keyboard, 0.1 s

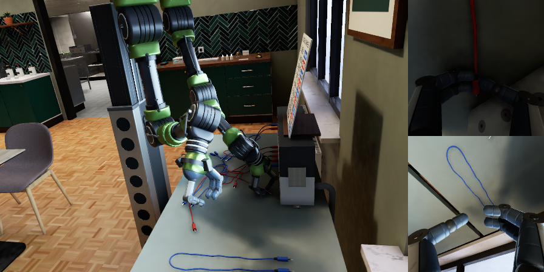R -45 468 701, 13 99 -9, 64 -2 77, 24, tips 0 -21 129, 12 20 130, -12 20 131. L 173 681 1048, 10 99 -9, 89 -5 45, 6, tips 0 12 127, 12 -10 127, -12 -11 130. Base. Camera 679, -4 36 93, 99 11 0

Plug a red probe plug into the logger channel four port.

L> x6
